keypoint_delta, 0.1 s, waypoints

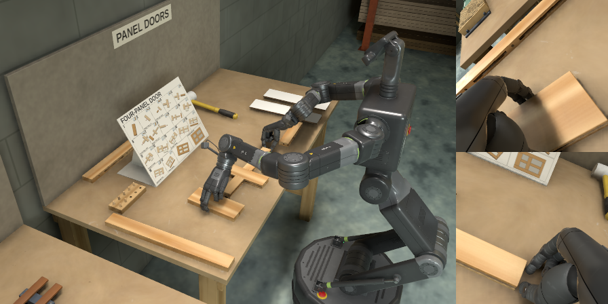R 187 1084 1613, -16 95 -26, -86 0 50, 3, tips 15 33 125, 16 60 126, 6 43 74, -10 40 66, -22 39 59. L -46 1083 1254, 0 100 0, 51 0 86, 73, tips 16 -4 125, 24 -92 125, 6 -92 125, -10 -43 56, -22 -42 51. Base. Camera 1100, 1 57 82, 100 -1 0

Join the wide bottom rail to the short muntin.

R500500501497500502505500497t500500500i500500500m500500500r500500500l500500500 L503500506493500486509499509t502466496i499520500m500518498r500500500l500500500 B500499500
